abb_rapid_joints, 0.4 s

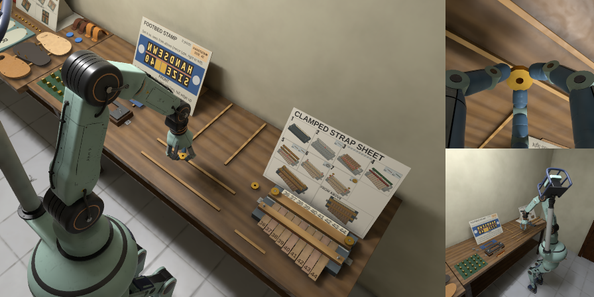R joints 0 15 124 1 33 -94, 378 -1 922, 1 1 -100, -5 100 0, 24, tips 0 -20 145, 17 10 145, -17 10 145. Torso joints 268. Base. Camera -120 -605 1954, 47 39 -79, 64 -77 0
MoveAbsJ [0.4,14.9,123.6,0.7,32.7,-94.1], vmax, fine, tool0;
g_MoveTo 23.8;
Set_thumb [0.0,-20.1,145.1];
Set_index [17.4,10.0,145.3];
Set_middle [-16.7,10.1,145.0];
Set_torso [268.3];
Set_base [0.0,0.0,0.0];

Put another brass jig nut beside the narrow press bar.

MoveAbsJ [15.4,18.7,117.1,3.3,35.9,-124.1], vmax, fine, tool0;
g_MoveTo 9.0;
Set_thumb [0.0,-9.5,140.3];
Set_index [4.9,2.8,139.5];
Set_middle [-3.6,2.2,138.2];
